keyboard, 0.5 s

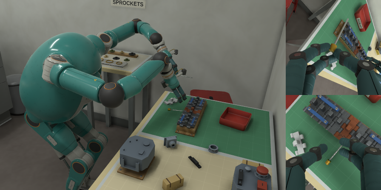R 191 577 1125, 45 87 21, 35 4 -94, 22, tips 0 -20 145, 12 19 146, -12 19 146. L 198 553 1358, 49 71 -51, 16 -65 -75, 0, tips 0 8 145, 12 -13 146, -12 2 144. Base. Camera 675, 1 45 89, 100 -2 0

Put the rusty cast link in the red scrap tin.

R> d33 r4 s10 k7 q35 l6 x1
